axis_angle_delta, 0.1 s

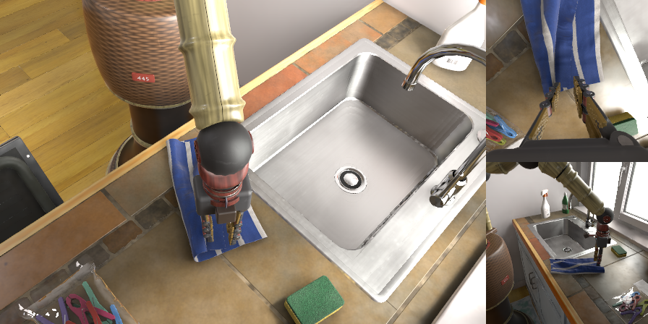R 674 249 221, -1 3 -100, -25 97 3, 30. Camera 1060 248 1006, -58 4 -81, -6 99 9

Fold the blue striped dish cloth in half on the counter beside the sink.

position: 0.1 -0.1 -2.1; rotation: 0.37 -0.14 -0.92 1.6
